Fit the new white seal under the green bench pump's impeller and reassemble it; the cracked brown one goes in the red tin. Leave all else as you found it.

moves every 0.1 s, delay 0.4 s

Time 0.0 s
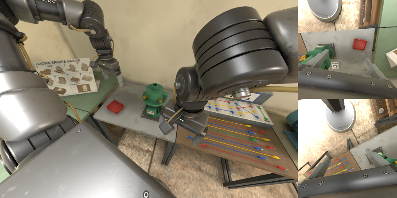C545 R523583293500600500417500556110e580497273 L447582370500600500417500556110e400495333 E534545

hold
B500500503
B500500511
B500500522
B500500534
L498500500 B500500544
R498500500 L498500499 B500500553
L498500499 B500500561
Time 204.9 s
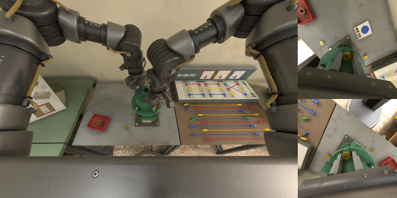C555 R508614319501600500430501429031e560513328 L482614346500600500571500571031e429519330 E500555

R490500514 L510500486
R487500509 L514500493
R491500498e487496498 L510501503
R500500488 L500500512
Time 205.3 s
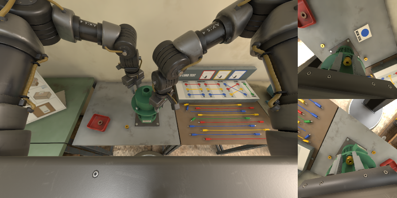C555 R512614318500600500430500428031e563513328 L478614347500600501570499571031e425519329 E500555

R510499486 L490500515
R513499493 L488499508
R511500504 L490499497
R501500513 L500500488
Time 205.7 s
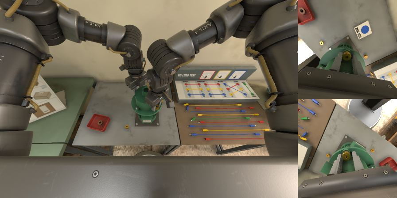C555 R508614319501600500430501429031e560513328 L482614346500600500571500571031e429519329 E500555

R490500514 L510500486
R487500508 L514500492
R491500498 L511501503
R500500488 L500500512
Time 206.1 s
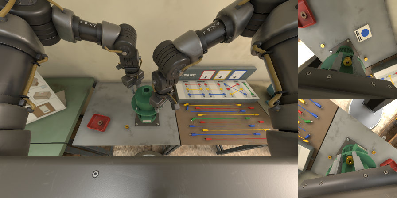C555 R512614318500600500430500428031e563512327 L478614347500600501570499571031e425519329 E500555

R509500486 L491500515
R508500493 L492500508
R504500502 L497499500
R501500505 L500500496
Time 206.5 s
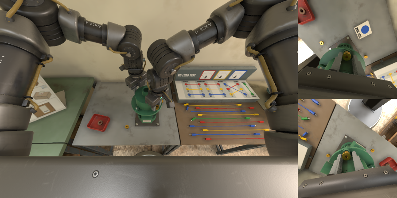C555 R509614318501600501430501429031e560513328 L482614347500600500571500571031e429520330 E500555

hold
hold
hold
hold
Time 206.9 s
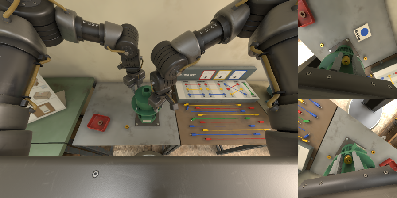C555 R511614317500600500430501429030e562513328 L480614348500600500571500571030e426520329 E500555

R505500500 L495499499
R507500502 L493499497
R500500508 L501500492
R492500513 L510501487
R488500508 L513501493e514497500
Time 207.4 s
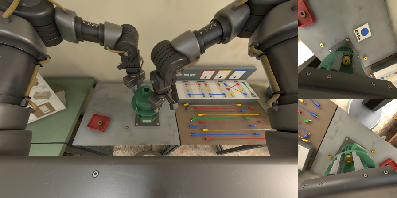C555 R511614318500600500430501429030e562513328 L480614348500600500571500571030e426520329 E500555

R490500498 L511501503
R500500488e495495498 L500500512
R511499486 L491500514
R513499493 L488499507
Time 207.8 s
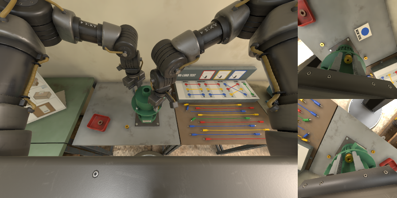C555 R509614320500600499430500428031e561514328 L481614345501600501570499571030e428519329 E500555

R510500505 L491499497
R501500513 L500500488
R490500514 L510500486
R488500508 L514500492
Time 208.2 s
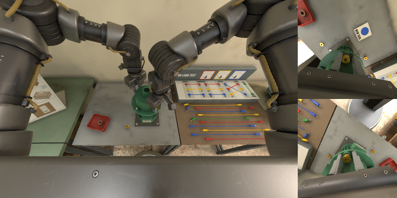C555 R510614317501600501430501429031e561513327 L480614348500600500571500571031e428519329 E500555

R491500497 L511501503
R500500488 L501500512
R510500487 L490500515
R512500493 L488500508
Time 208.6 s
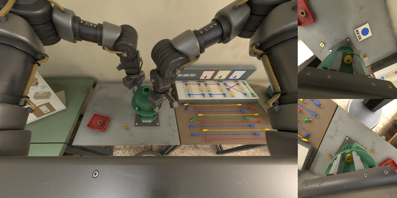C555 R510614320500600499430500428031e562513328 L480614346501600501570499571031e426519329 E500555

R510500504 L490499497
R501500513 L500500488
R490500514 L510500486
R488500508 L514500492
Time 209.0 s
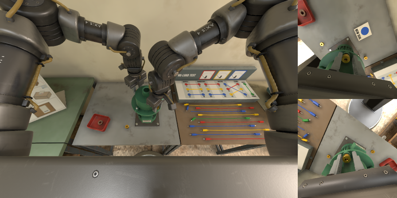C555 R511614316501600501430501429030e562513328 L480614349500600500570500571030e427519330 E500555

R491500498 L510501504
R500500489e494496498 L500500513
R510500487 L490500514
R513499493 L488500508
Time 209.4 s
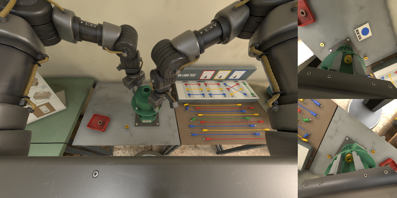C555 R510614319500600499430500428031e562514328 L480614345501600501570499571031e426519329 E500555

R511500504 L491500497
R501500513 L500500487
R490500514 L510499486e508495499
R487500509 L514500493e514497500
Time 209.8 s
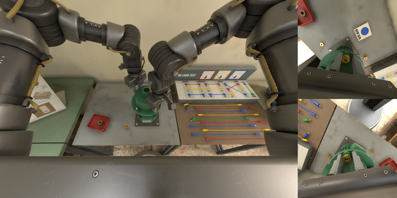C555 R511614316501600501430501429030e562513328 L480614349500600500570500571030e426520330 E500555

R490500498 L510500504
R500500488 L501500512
R511500486 L490500514
R513500494 L488499508
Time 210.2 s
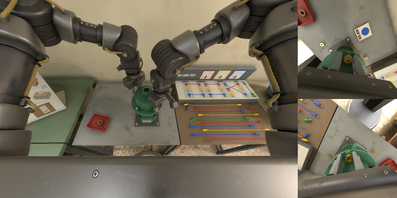C555 R510614319500600499430499428031e562514328 L480614345501600501570499571031e426519329 E500555

R510500504 L490499497
R500500512 L500500488
R490500514 L510500486
R487499509 L514500492
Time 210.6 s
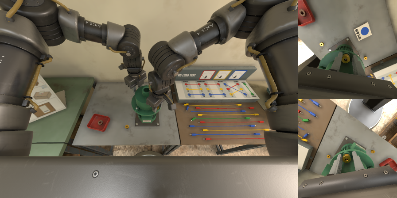C555 R510614317501600501430501429030e561513328 L480614348500600500571500571031e428519330 E500555

R491500498 L510501504
R500500488e496496499 L500500513
R510500486e504495498 L490500515
R513500493 L488500508
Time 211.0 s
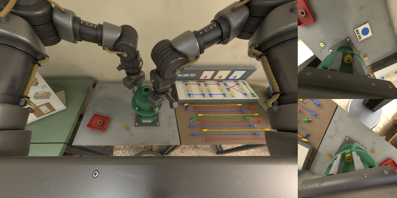C555 R510614320500600499430500428031e562514328 L481614345501600501570499571031e426519329 E500555

R511500504 L491499497
R501500513 L500500488
R490500514 L510500486
R487500508 L514500492
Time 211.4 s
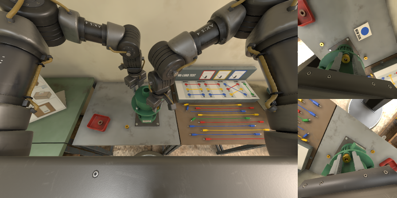C555 R510614317501600501430501429031e561513328 L480614348500600499571501571031e428520330 E500555

R491500498 L510500503
R500500488 L500500513
R510500486 L490500515e496497499
R513500493 L488500507
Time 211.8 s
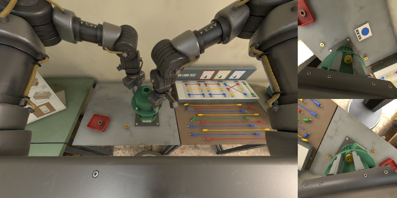C555 R510614319500600499430499428031e562514328 L480614346501600501570499571031e426519329 E500555

R510500505 L491500497
R500500513 L500500487
R490499514 L510500486
R488499508 L513500493
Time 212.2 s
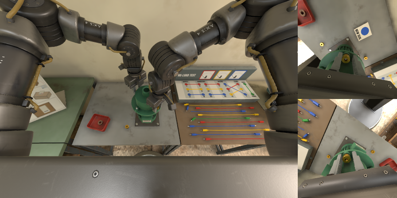C555 R510614317501600501430501429031e561514328 L480614348500600500571501571031e428519330 E500555

R491500498 L511501504
R500500488 L501500512
R510500486e504495498 L490500514
R513500493 L487500509
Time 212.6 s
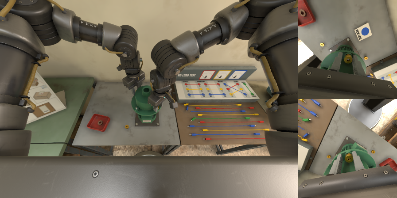C555 R509614320500600499430500428031e561515328 L481614345500600501570499571030e428519329 E500555

R510500505 L490499497
R500500513 L500500487
R490500514 L511500486
R488500508 L514500492
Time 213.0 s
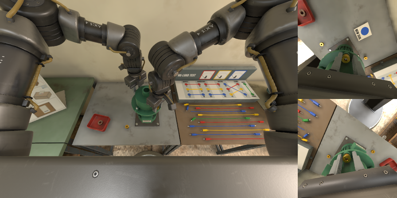C555 R510614317501600501430501429030e561514328 L480614348500600500571500571031e428519329 E500555

R491500497 L511500503
R500500488 L501500512
R510500486 L491500514
R513500493 L491500509
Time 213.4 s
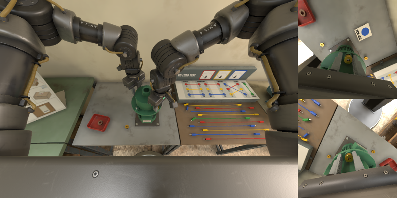C555 R510614319500600499430500428031e562514328 L480614346500600501570499571031e426519329 E500555

R510500505 L496500500501498500500
R500500514 L500500495500490500500
R490500514 L502500495500480500500
R488500508 L502501497500475500500e501502501
